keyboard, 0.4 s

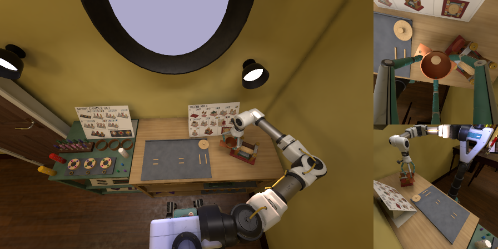R 315 989 482, -1 100 0, 95 1 -30, 79, tips 0 -45 199, 40 23 199, -40 23 199. Base. Camera 1186, 0 84 54, 100 1 0

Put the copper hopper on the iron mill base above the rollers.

> d89 r17 w1 e5 x15
